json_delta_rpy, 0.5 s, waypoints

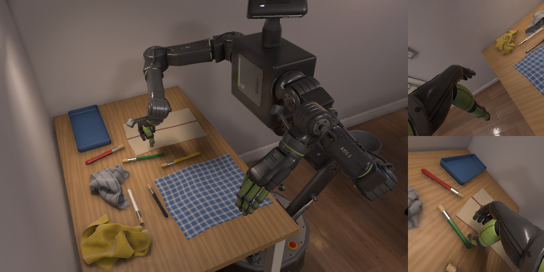R 463 -147 857, 0 0 -100, 19 -98 -1, 38, tips 15 20 124, 21 73 125, 4 74 125, -12 74 122, -28 76 110. L 338 457 1064, 0 0 -100, -100 0 0, 96, tips 15 12 123, 21 -106 124, 4 -106 125, -13 -107 122, -28 -104 102. Base. Camera 677 915 1672, -31 -73 -60, -91 42 -4

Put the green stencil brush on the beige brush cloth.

{"right": {"position": {"x": 33.8, "y": 10.6, "z": -26.8}, "rotation": {"roll": -0.2, "pitch": 0.1, "yaw": -23.2}, "thumb": {"thumb_x": 0.1, "thumb_y": -0.3, "thumb_z": 0.1}, "index": {"index_x": 0.0, "index_y": 0.1, "index_z": 0.0}, "middle": {"middle_x": 0.0, "middle_y": -0.2, "middle_z": -0.1}, "ring": {"ring_x": 0.0, "ring_y": 0.1, "ring_z": 0.0}}, "left": {"position": {"x": 0.0, "y": 0.2, "z": 0.1}}}
